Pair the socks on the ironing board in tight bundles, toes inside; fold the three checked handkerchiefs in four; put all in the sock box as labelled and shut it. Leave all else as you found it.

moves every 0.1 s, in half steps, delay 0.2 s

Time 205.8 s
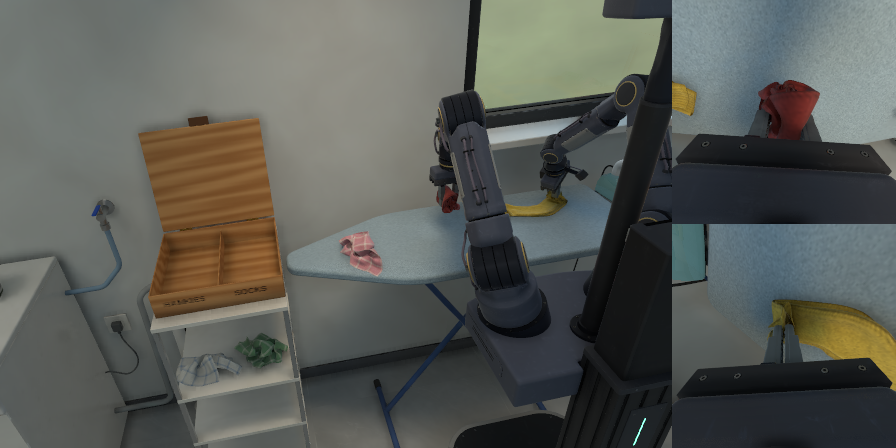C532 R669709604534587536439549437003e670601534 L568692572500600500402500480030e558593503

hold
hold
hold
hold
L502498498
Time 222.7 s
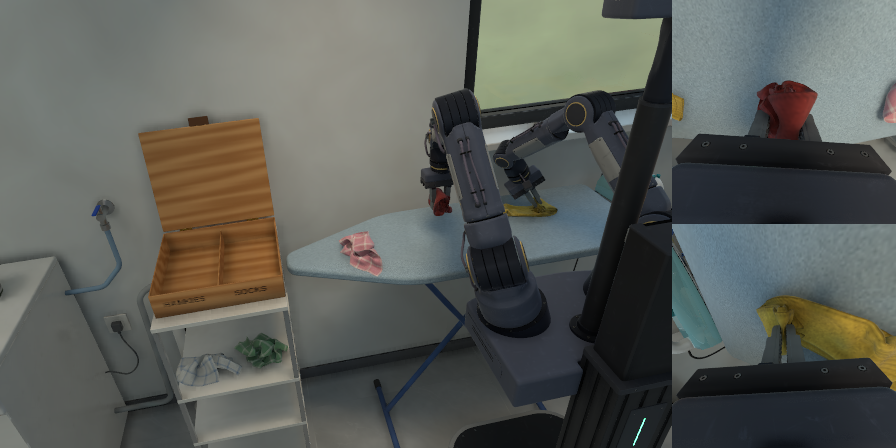C532 R650710594556582504418557494006e646611538 L564692569500600500402500481030e557593502

R490508497500508498500
R492508499500508500500
R496506498500508500500
R498504498
hold
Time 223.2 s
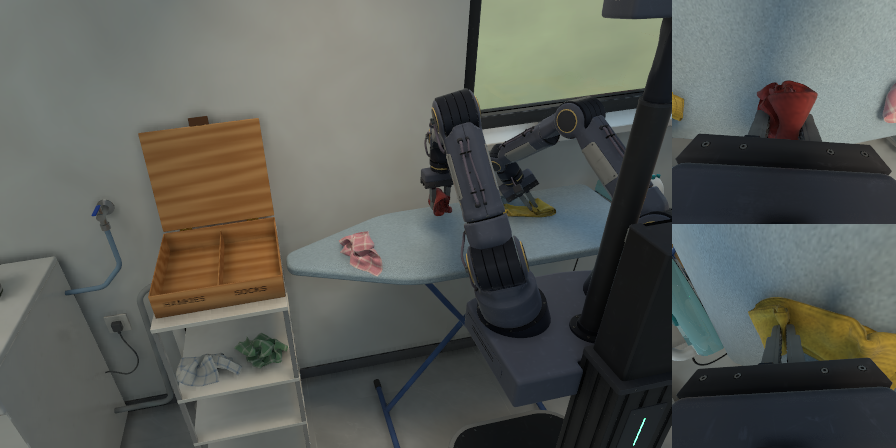C532 R648712594558582500418558500006e644615540 L564692569500600500402500481030e557593502

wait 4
R502498500
hold
hold
R502500498
hold
R502500498500500500514
hold
R500498498
hold
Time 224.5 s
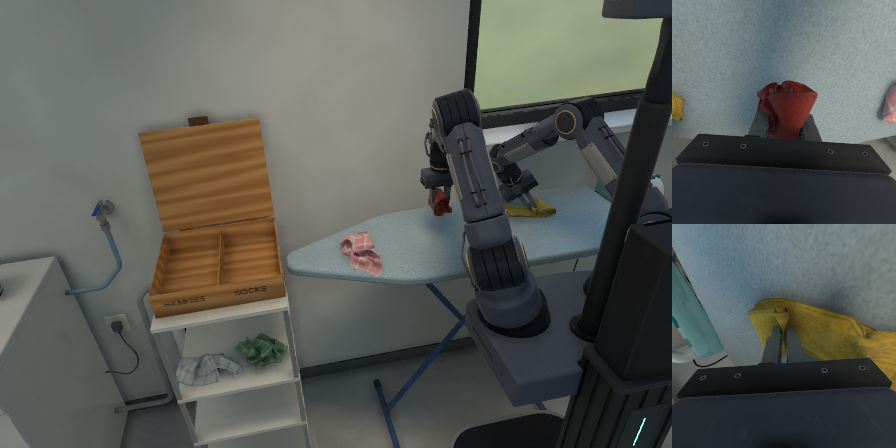C532 R648712594558582500418558501006e644615540 L564692569500600500402500481030e557593502

R498496498
R498494496
R498494496
R498494496
R496492498500500502500 L500498498
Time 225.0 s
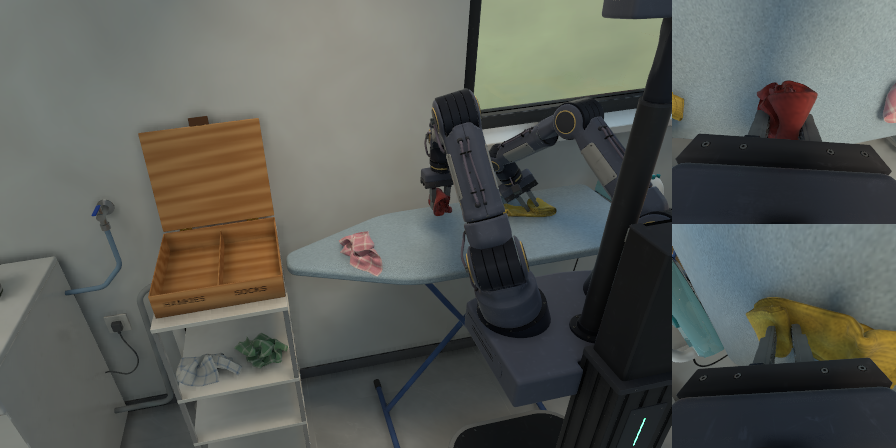C532 R647712594558582500418558501020e643615540 L564692569500600500402500481030e557593502

R494486498499498508500 L494496494
R492480499499496514500 L487494491
R492472499499494516500 L477492488
R490466499499494518500 L471490484500502500500
R490466499499494518500 L465488483
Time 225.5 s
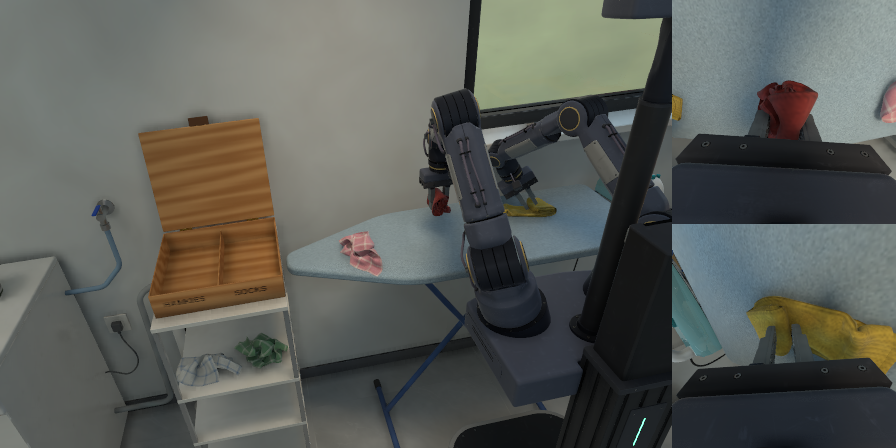C532 R646709594553585500415553499020e646612539 L563691569500600500402500481030e556593501

R494470498499494518516 L464490481
R502474500500490522500 L466490481
R508478501498488526500 L469488482
R516482503496486528500 L469486482
R522486504494486527500 L471486482
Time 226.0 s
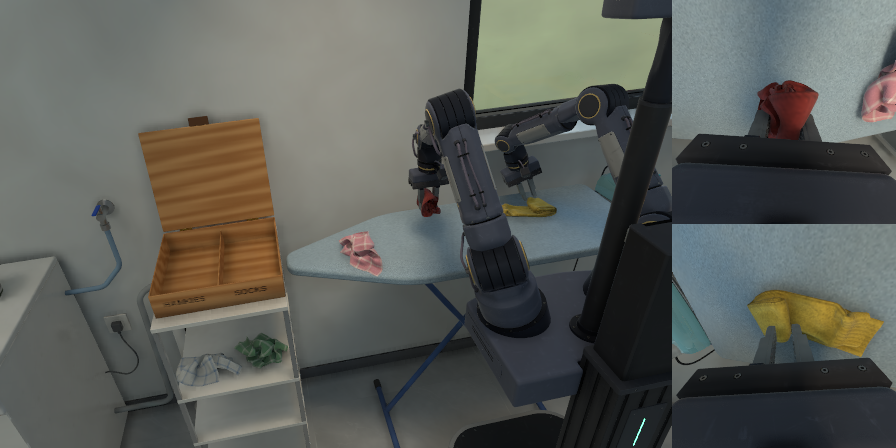C532 R644701594535593503407535491020e659603535 L553689564500600500402500482030e552591495

R530486504494486527500 L470488480
R537488505494486529500 L468486478
R542490505496486528500 L468486478
R544492505496488526500 L470486480
R528496504497492518500 L481492485
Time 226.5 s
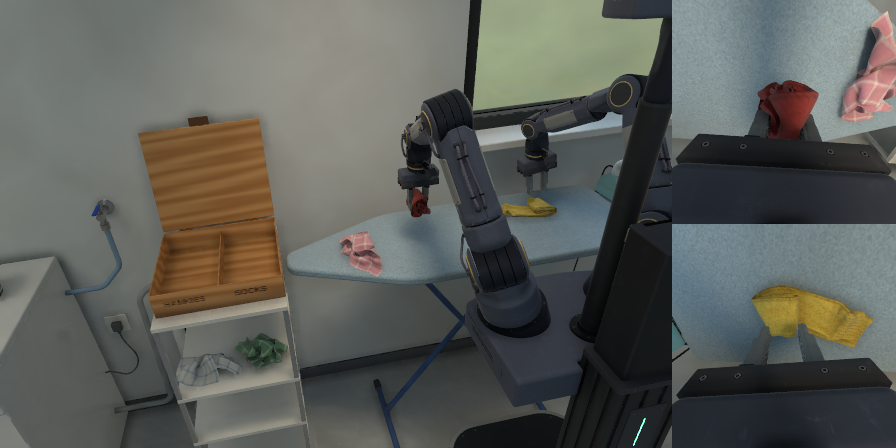C532 R651697595510599502403510478036e677600533 L545685559500600500402500482030e549589489

R510498501 L494496494
hold
hold
hold
R506518500498490504500
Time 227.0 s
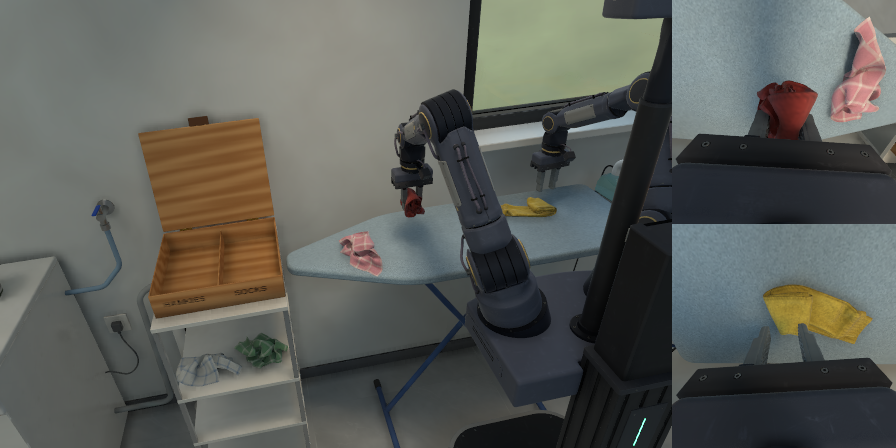C532 R656697596500600500404500473036e682600533 L541684557500600500402500482030e548589488

R510536499495478510500
R512542501493474513500
R510536501495474512500
R506532500497482510500
R502528498498490506500
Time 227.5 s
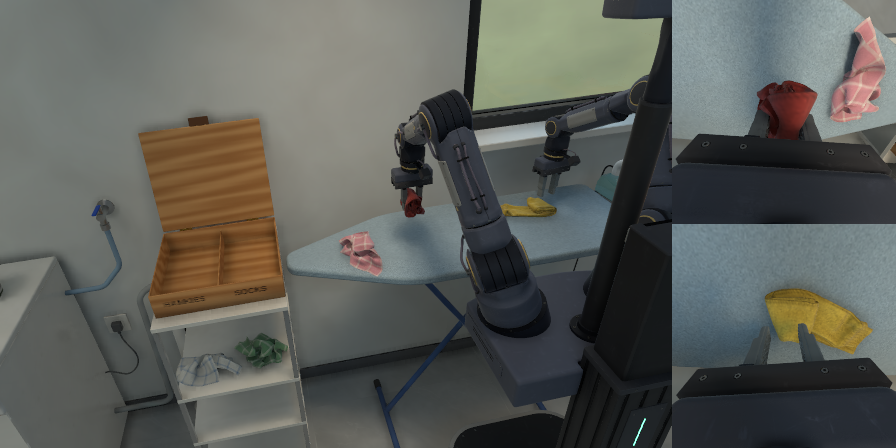C532 R658704597493600496409492459036e687605537 L541684557500600500402500482030e548589488

R502524498500494502500
R502522498498494502500
R500520498498494502500
R500516498498494502500
R502510498500496502500
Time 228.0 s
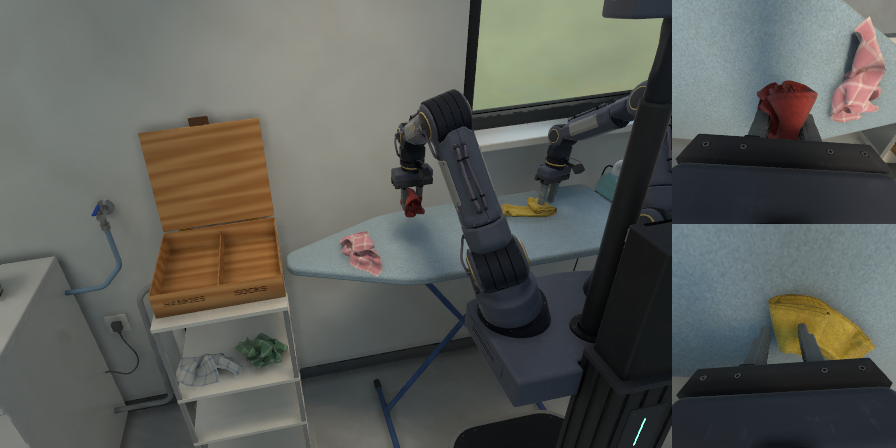C532 R658711597489599493414487451036e688609541 L541684557500600500402500481030e548589488

R502502498
hold
hold
hold
R500502498
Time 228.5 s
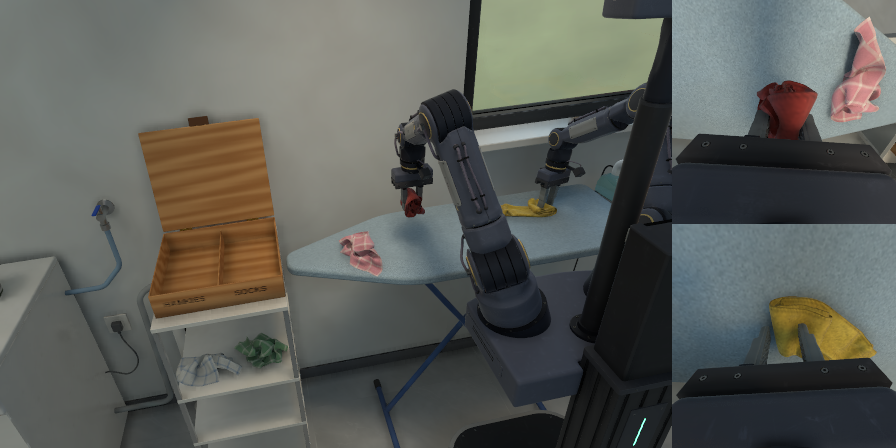C532 R658713597488599493415486449036e689610541 L541684557500600500402500481030e548589488

R500504498
R500504498
R500504498
R500504498
R500504498
hold
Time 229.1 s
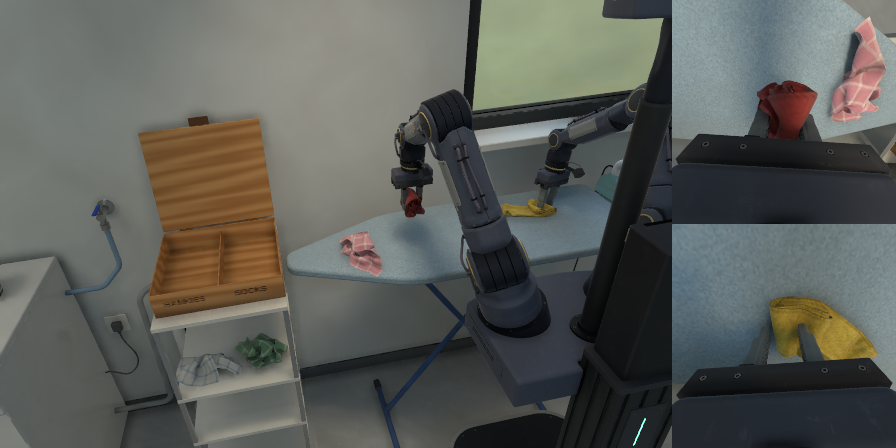C532 R658714597488599493415486449036e689610541 L541684557500600500402500481030e548589488

R500502498
hold
R500504498500500500494
hold
hold
hold
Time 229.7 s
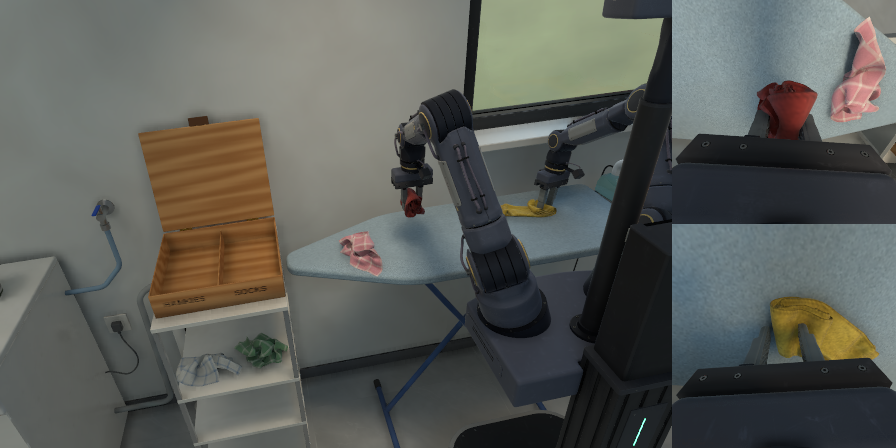C532 R658715597488599493415486449036e689610542 L541684557500600500402500481030e548589488

R502502498500500498490
R502504498500500498490
R502504498500500500503
hold
R502504498502500498496
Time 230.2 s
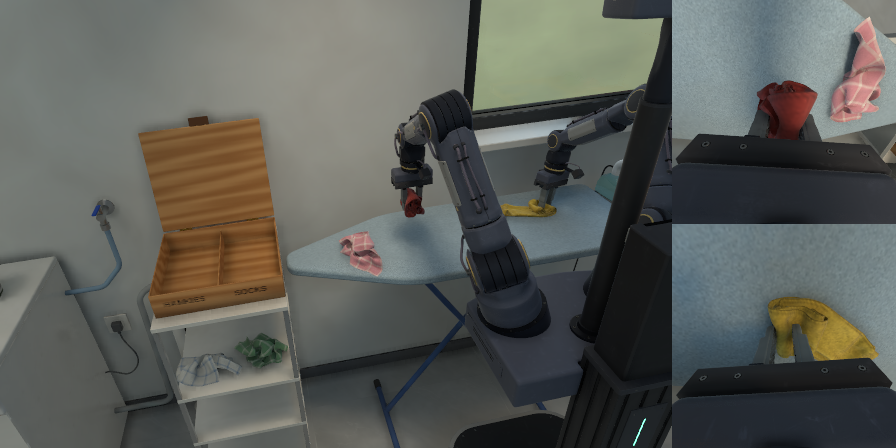C532 R658715597488599492415486449021e689611542 L541684557500600500402500481030e548589488

hold
hold
R502504498500500500500
hold
hold
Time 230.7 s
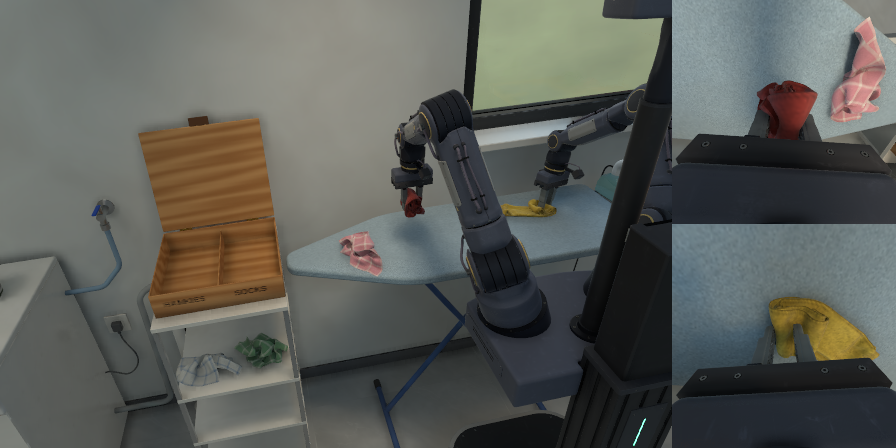C532 R658715597488599493415486449017e689610542 L541684557500600500402500482030e548589488

R502506498500500498493
hold
R504504498500500498496
hold
hold
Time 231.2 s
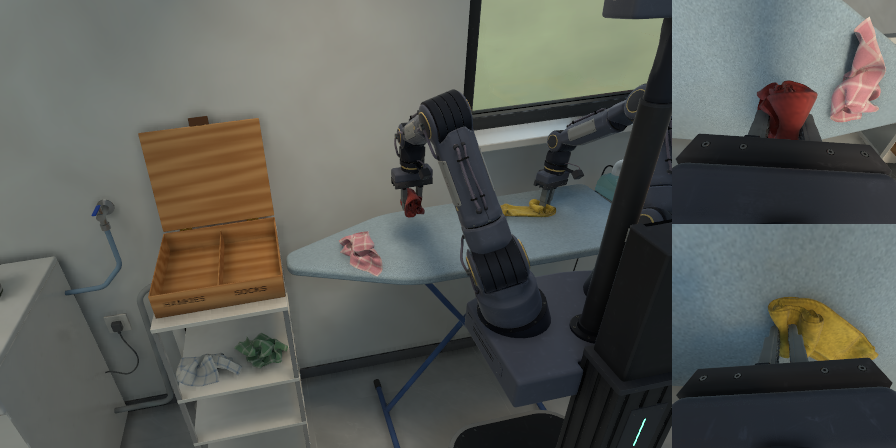C532 R658715597488599493415486449008e689611542 L541684557500600500402500481030e548589488

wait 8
R502506498
hold
hold
R504504498
hold
hold
hold
hold
hold
hold
hold
R502506498
hold
hold
R504504498
hold
hold
R502506498
hold
hold
R504504498
hold
hold
hold
R502506498
hold
hold
R504504498
hold
hold
hold
hold
R502506498
hold
hold
R504504498
hold
hold
hold
R502506498
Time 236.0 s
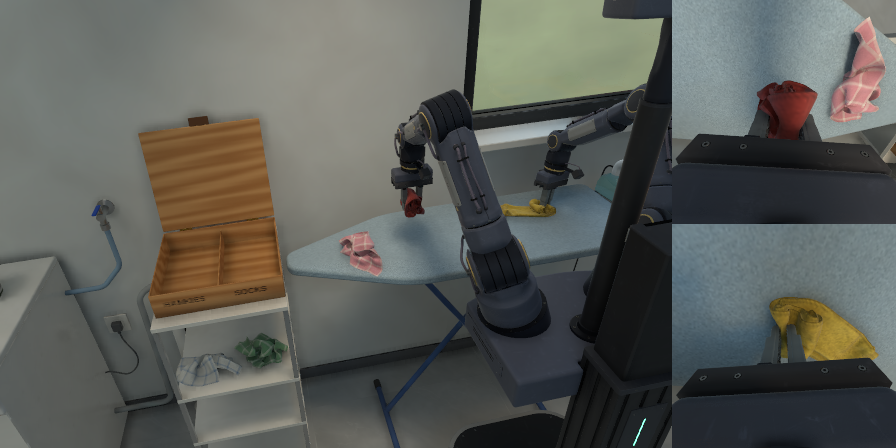C532 R658715597488599493415486449008e688610542 L541684557500600500402500481030e548589488

hold
hold
R504504498
hold
hold
R502506498
hold
hold
hold
R504504498
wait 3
R500492498502504496500
R498478498505508492500
R494472496507510487500
R490468497507510487500
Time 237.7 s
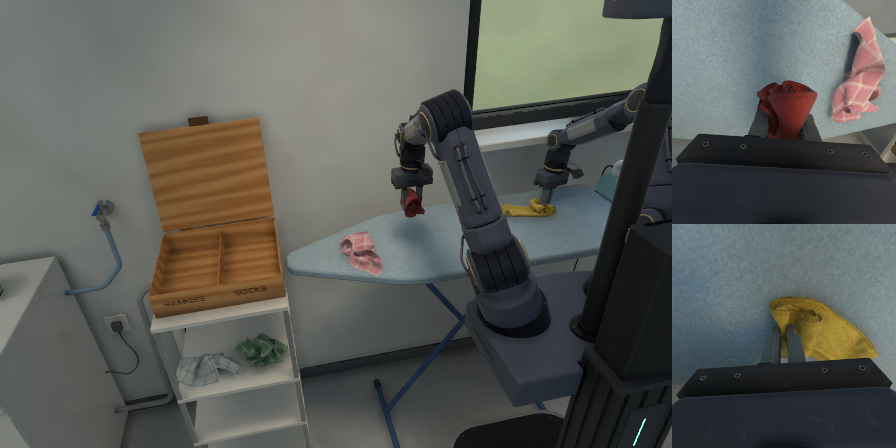C532 R658713597491599494413489451008e687609541 L541684557500600500402500481030e548589488

R488472497507510489500
R486474497507512489500
R484476497505516486500
R480478496505518482500
R476478496505520482500
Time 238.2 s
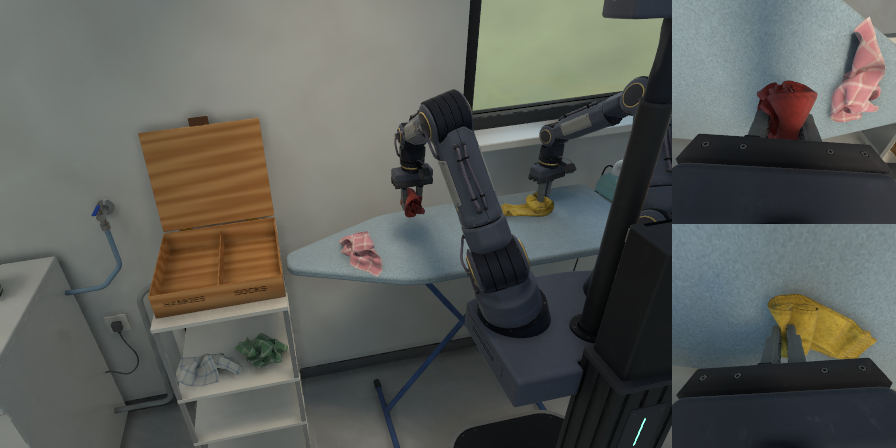C532 R654706596502600501408502461008e680603536 L541684557500600500402500481030e548589488

R474478496505520482500
R472480496505522482500
R469482494507522481500
R469488494507520481500
R470492496505520482500
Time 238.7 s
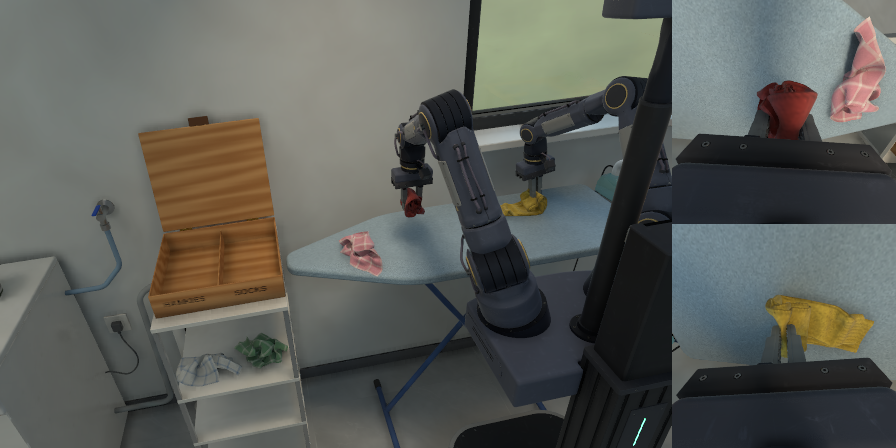C532 R647701595519598503404519480008e667602535 L541684557500600500402500481030e548589488

R468498497502522480500
R470502498500522480500
R468506499500520478500
R470510498498520478500
R468514499498520480500
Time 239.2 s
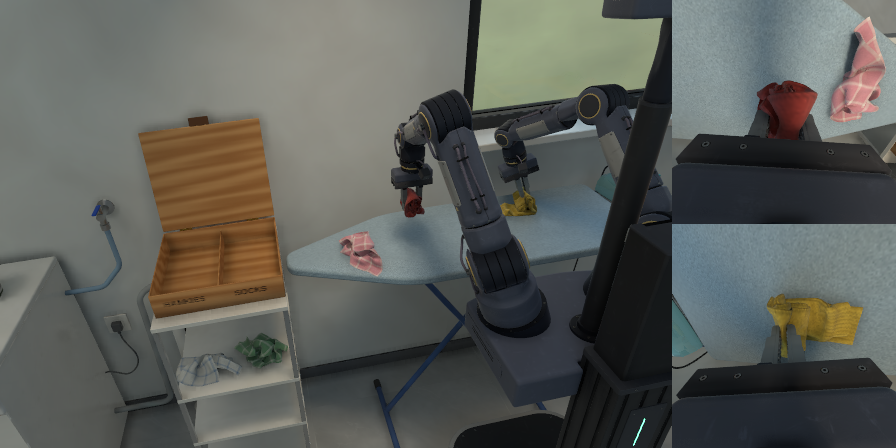C532 R638701595538593500407538499008e651608537 L541684557500600500402500481030e548589488

R468518499500520480500
R468520499500520478500
R468522499498520480500
R480516500499512488500
hold
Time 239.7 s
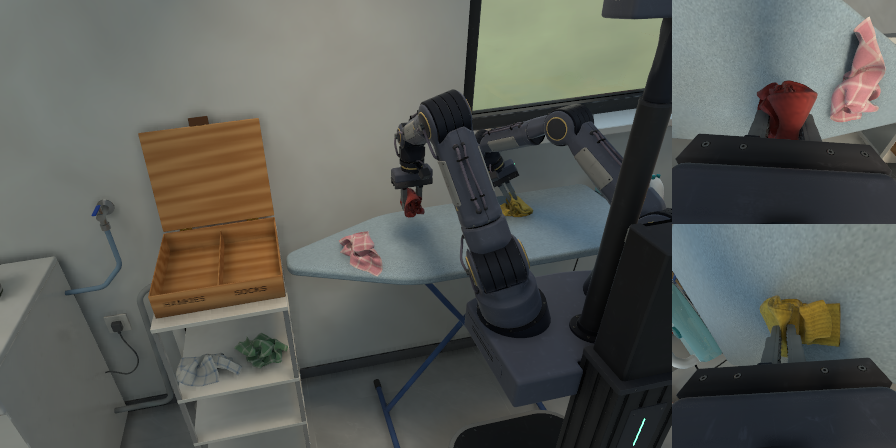C532 R629706595554584490417555515008e636623541 L541684557500600500402500481030e548589488

hold
hold
hold
R492504497500502498500
R484508497500502496500
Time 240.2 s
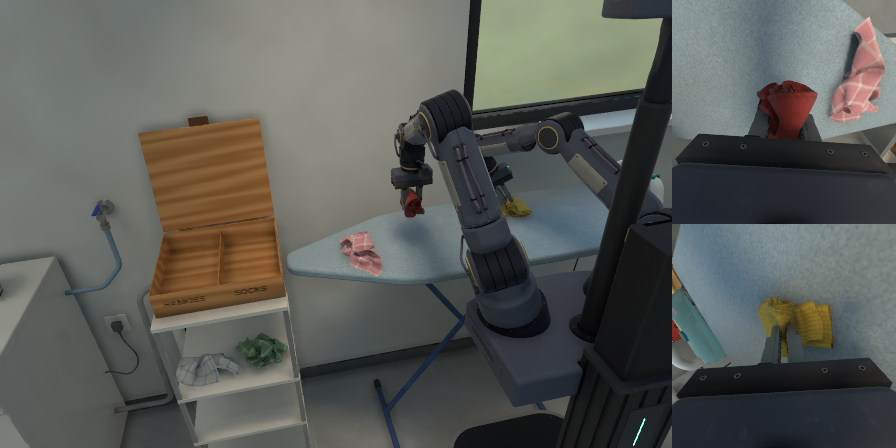C532 R628706595555583489419556516008e634625542 L541684557500600500402500481030e548589488

R480508498500500496500
R482508497500500496500
R482506497500500496500
R486506497500500496500
R490502499500500496500
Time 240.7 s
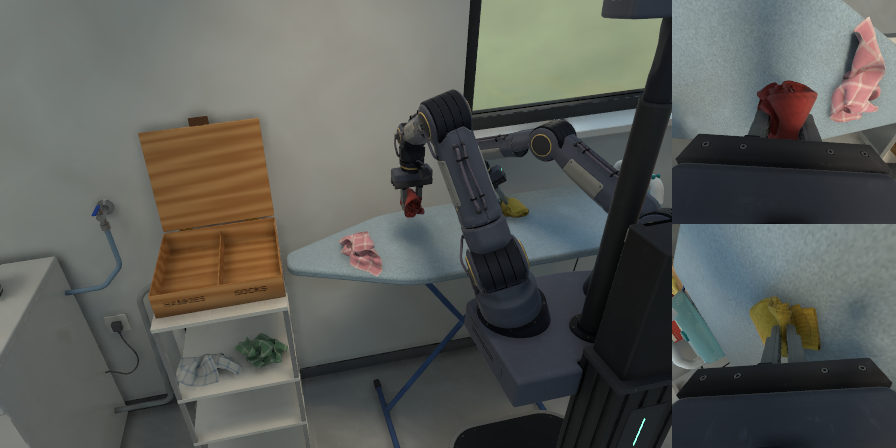C532 R623709595558581488421559516008e631630542 L541684557500600500402500481030e548589488

R494502498500500496515
R496500498
R498498498
hold
R500498498
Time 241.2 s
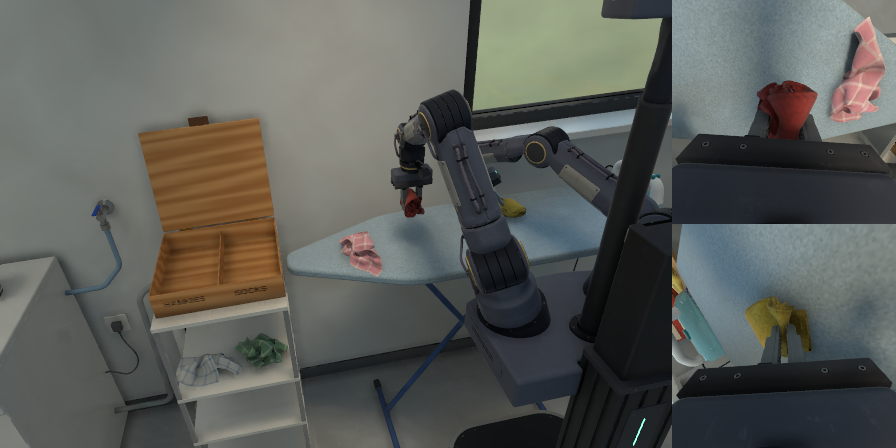C532 R621709595560579488423561516011e628635542 L541684557500600500402500481030e548589488

hold
R500498498
R500496498
R498496500
R494490500500500506500
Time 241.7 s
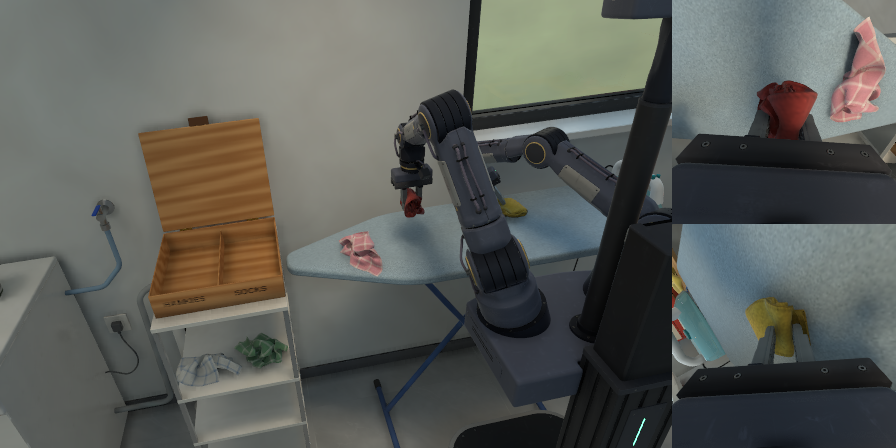C532 R620709595560579488423561516023e627635542 L541684557500600500402500481030e548589488

R490486499501498510500
R486476499501498512500
R484472499501498512500
R486468501503500514500
R490468501503498514540
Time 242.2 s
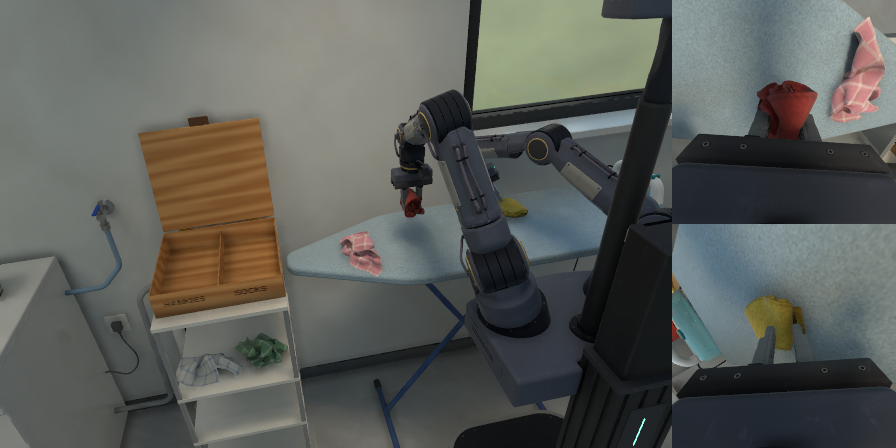C532 R617705596554584489418555515023e629631541 L541684557500600500402500481030e548589488

R498468498502496520540
R504472498502494526540
R510472497504492528540
R512472497504492528540
R516472497504492528540
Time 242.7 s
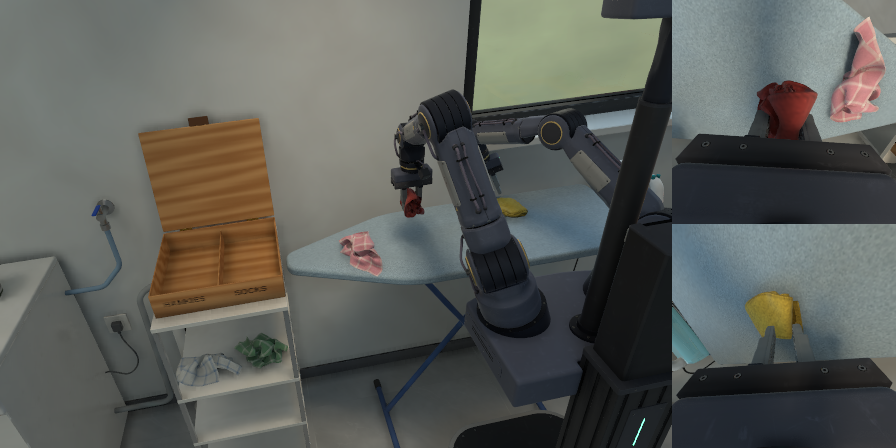C532 R616697596537593493408538513034e637618539 L541684557500600500402500481030e548589488

R520472496504492528540
R526472496504492530540
R530472496502492530533
R534472493502492528500
R534474495504492526500
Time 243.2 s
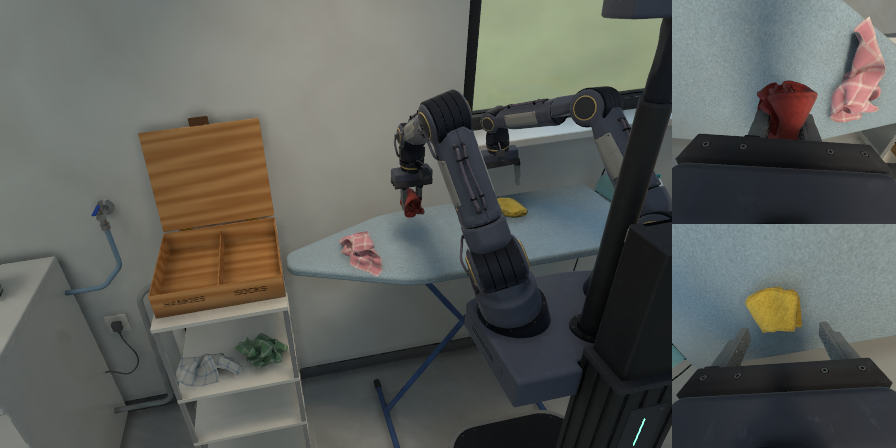C532 R621690595512599499401512506106e655604535 L541684557500600500402500481030e548589488

R522482496503494516500
R510492497500498506500
hold
hold
R506536502500494500500
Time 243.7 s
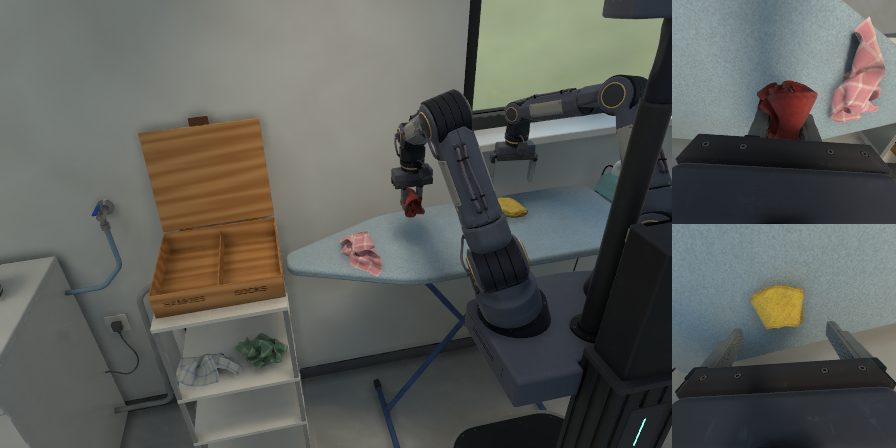C532 R626687595499600501400499502110e664600532 L541684557500600500402500481030e548589488

R510570503498486498500
R512582503498482498500
R508568501500484500500
R506556500500490500500
R502546498
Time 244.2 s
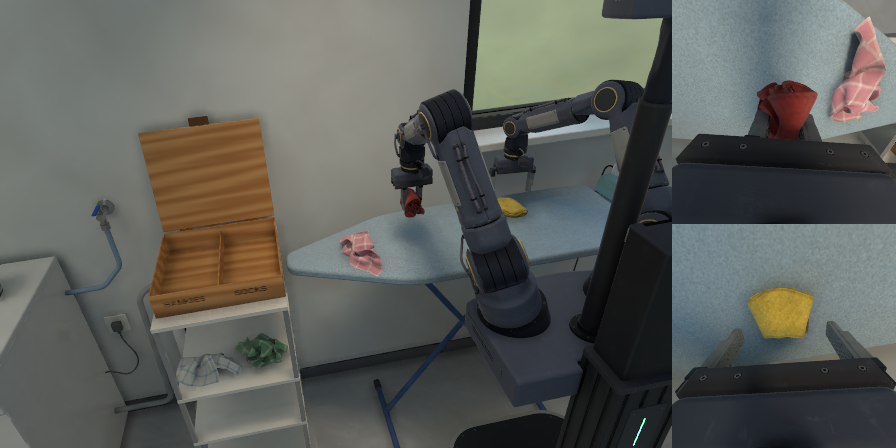C532 R627702596500600499400500491110e663605538 L541684557500600500402500482030e548589488

R500542498502498500500
R502538498
R502532498
R502528498
R502520498500498500500
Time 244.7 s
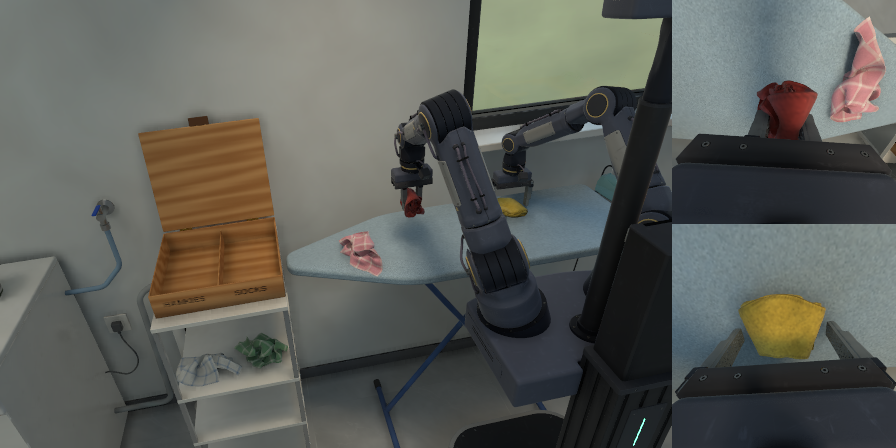C532 R627713596501600500401501489110e662609541 L541684557500600500402500481030e548589488

R502512500
hold
R500500498
hold
hold
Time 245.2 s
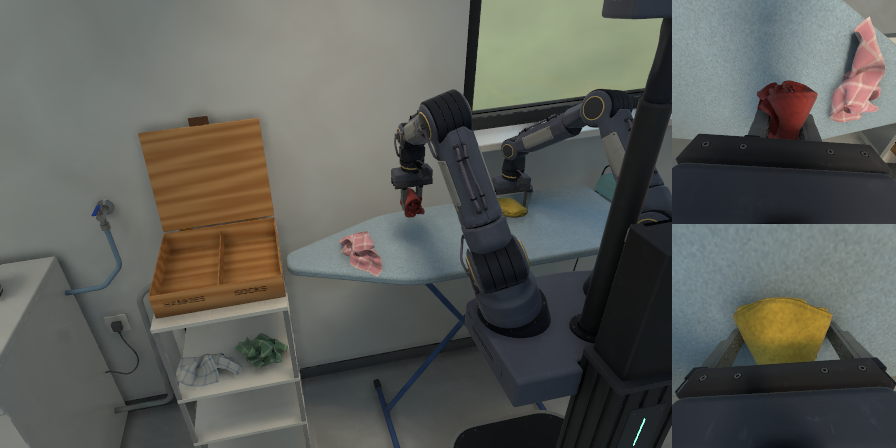C532 R628716596501600500401501488110e661611542 L541684557500600500402500481030e548589488

R502498498500500500485
hold
hold
hold
R502498498500500500490
R502498498500500500490
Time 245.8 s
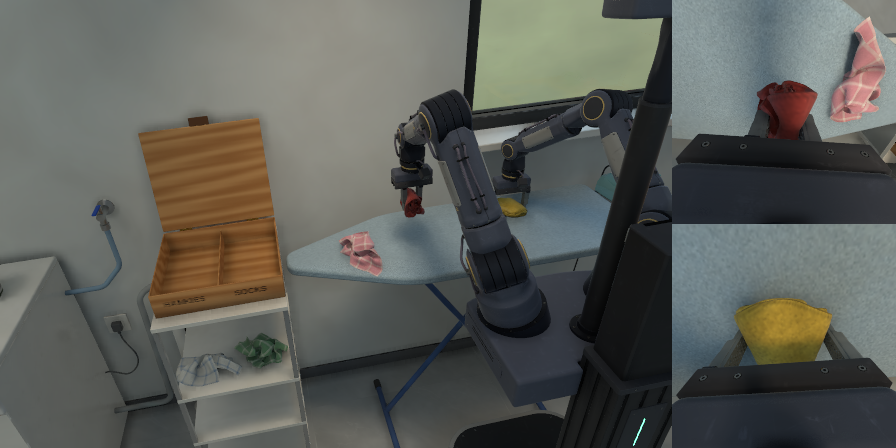C532 R627716596501600500401501488095e661611542 L541684557500600500402500481030e548589488

R502498500500500500493
hold
R500500498
R500500498500500502504
hold
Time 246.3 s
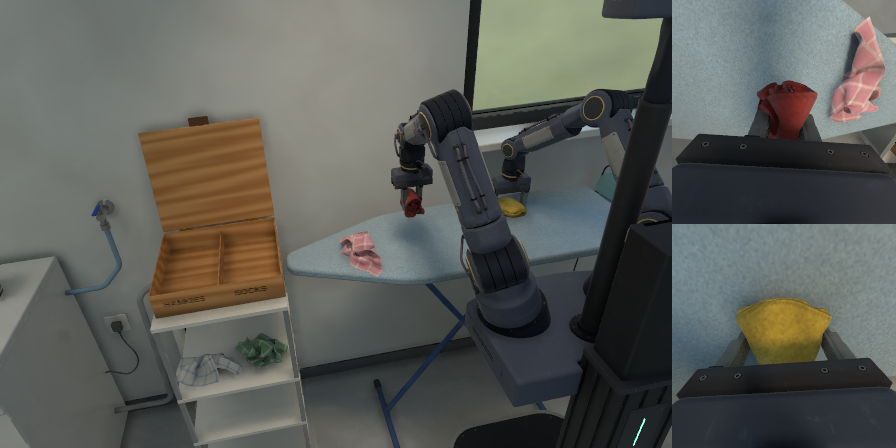C532 R628716596501600500401501488080e661611542 L541684557500600500402500481030e548589488

R502498498500500500500
hold
R502498498500500500490
hold
hold
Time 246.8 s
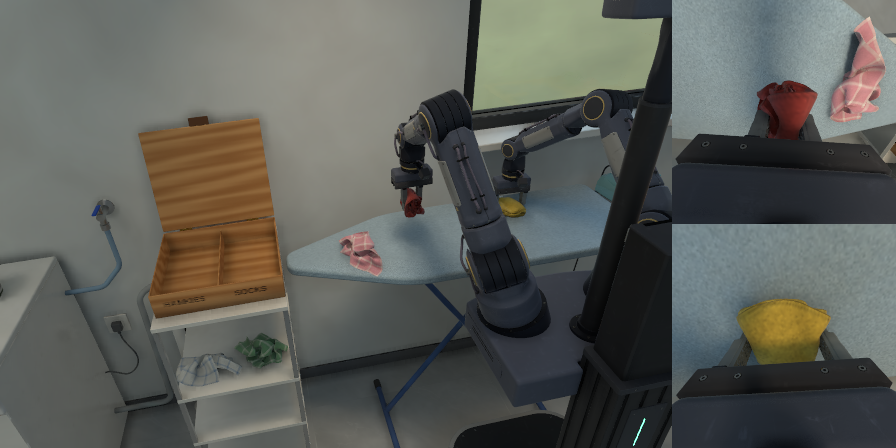C532 R628716596500600499401500488079e661611543 L541684557500600500402500481030e548589488

hold
R500498498500500500494
hold
hold
hold
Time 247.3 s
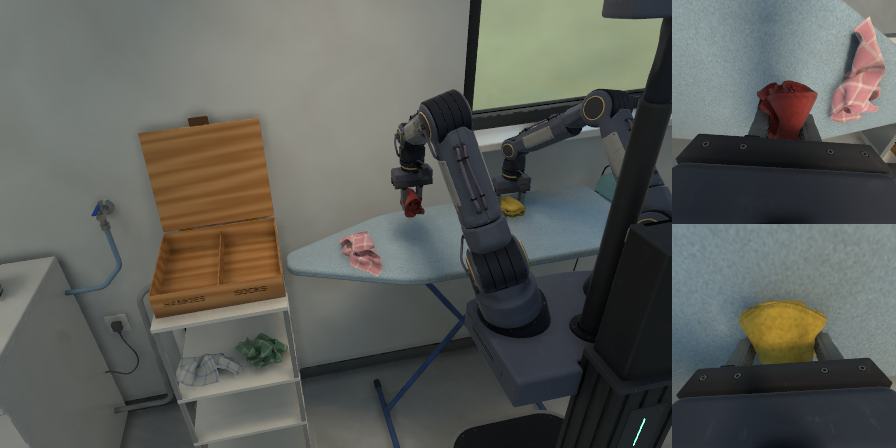C532 R627716596500600499401500488066e661611543 L541684557500600500402500481030e548589488

R502500498500500500490
hold
hold
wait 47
R500498498502500500490
hold
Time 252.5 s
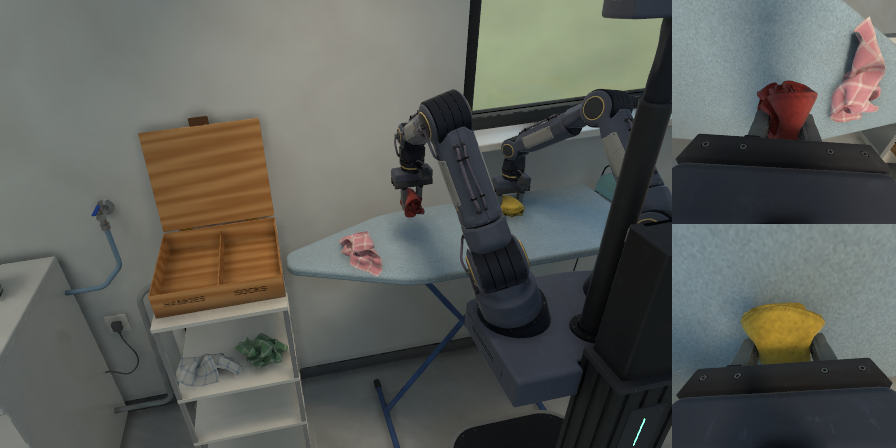C532 R628716596500600499401500488056e661611543 L541684557500600500402500481030e548589488

R502498498500500500500
hold
hold
hold
hold
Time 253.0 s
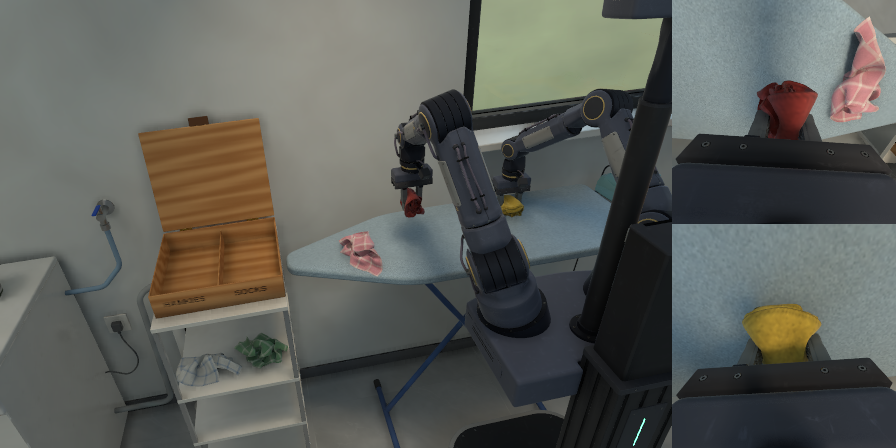C532 R628716596500600500401500488047e661611542 L541684557500600500402500481030e548589488

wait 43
R500500500500500500490
hold
hold
R502498498
hold
hold
R502500498500500500490
